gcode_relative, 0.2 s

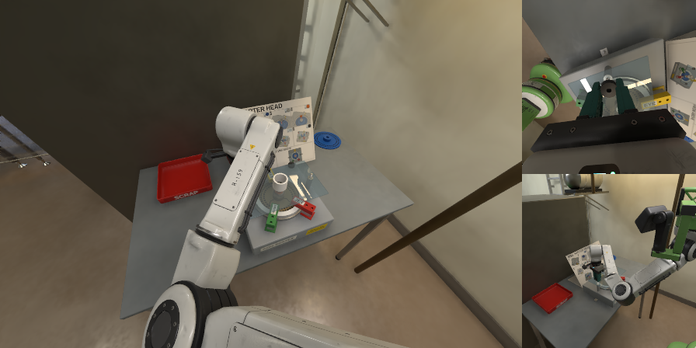R 822 26 1003, 0 0 -100, 93 -36 0, 27. Base. Camera 509 154 1444, 57 -35 -75, -52 -85 0

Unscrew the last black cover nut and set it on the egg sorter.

G91 G1 X25.1 Y-6.2 Z21.9 A-0.3 B0.1 C-7.1 S0.0
